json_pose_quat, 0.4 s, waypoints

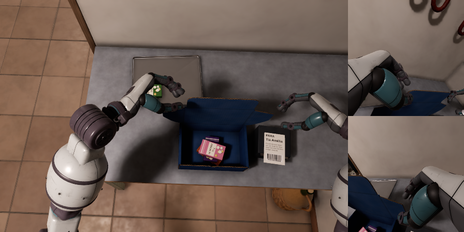R 952 -343 233, -1 70 -72, 100 3 2, 36, tips 21 30 153, 30 86 155, 6 87 155. L 953 8 341, 4 -84 -54, -100 -4 -2, 20, tips 21 -37 153, 30 -78 155, 6 -78 155. Base. Camera 633 12 1044, 35 0 -94, 3 -100 1
{"right": {"position": [0.952, -0.343, 0.233], "rotation": [0.265, -0.643, -0.667, -0.267], "gripper": 0.036, "thumb": [0.021, 0.030, 0.153], "index": [0.030, 0.086, 0.155], "middle": [0.006, 0.087, 0.155]}, "left": {"position": [0.953, 0.008, 0.341], "rotation": [0.328, 0.627, -0.612, 0.353], "gripper": 0.020, "thumb": [0.021, -0.037, 0.153], "index": [0.030, -0.078, 0.155], "middle": [0.006, -0.078, 0.155]}, "base": [0.000, 0.000, 0.000]}

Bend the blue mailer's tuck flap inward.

{"right": {"position": [0.965, -0.340, 0.229], "rotation": [0.282, -0.650, -0.648, -0.280], "thumb": [0.022, 0.030, 0.153]}, "left": {"position": [0.969, -0.002, 0.334], "rotation": [0.334, 0.621, -0.627, 0.331], "thumb": [0.021, -0.038, 0.153]}}
